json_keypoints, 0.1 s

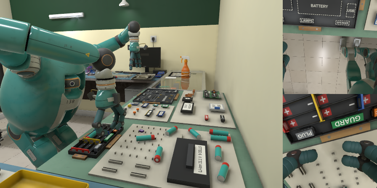R 491 -315 54, 5 -1 -100, 23 97 0, 34, tips 0 -26 130, 12 25 131, -12 24 130. L 367 312 204, 0 0 -100, 0 -100 0, 126, tips 0 75 145, 12 -74 147, -12 -74 147. Base. Camera 767 -859 327, -29 93 -24, 96 29 -2
{"right": {"points": [485.9, -313.3, 173.5, 485.1, -340.8, 53.6, 497.7, -288.3, 53.6], "thumb": [0.0, -26.3, 129.9], "index": [11.5, 25.3, 131.1], "middle": [-11.5, 24.3, 130.2]}, "left": {"points": [367.1, 312.4, 323.5, 367.2, 239.4, 203.5, 367.0, 385.5, 203.6], "thumb": [0.0, 75.1, 145.4], "index": [11.5, -74.1, 146.5], "middle": [-11.5, -74.1, 146.5]}, "base": [0.0, 0.0, 0.000]}

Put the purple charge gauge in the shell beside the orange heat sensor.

{"right": {"points": [505.8, -259.2, 179.0, 507.0, -289.6, 59.8, 526.8, -239.3, 59.5], "thumb": [0.0, -26.2, 129.9], "index": [11.5, 24.7, 131.0], "middle": [-11.5, 24.4, 130.1]}, "left": {"points": [367.4, 312.6, 323.3, 367.5, 239.5, 203.3, 367.3, 385.6, 203.3]}}
